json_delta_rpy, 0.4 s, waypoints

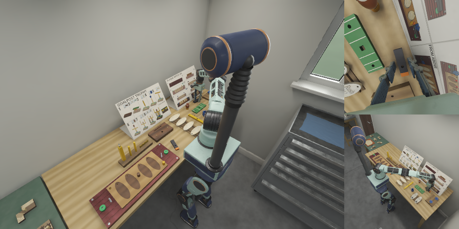R 465 -516 24, 0 -1 -100, 99 -11 1, 42. Base. Camera -229 624 942, 51 -56 -65, -74 -67 0

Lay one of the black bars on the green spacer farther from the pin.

{"arm": {"position": {"x": 0.6, "y": 0.6, "z": -0.1}, "rotation": {"roll": 0.0, "pitch": 0.0, "yaw": -0.3}, "grip": 0.00}, "base": {"forward": 0.0, "left": -0.2, "turn_left": 0.0}}
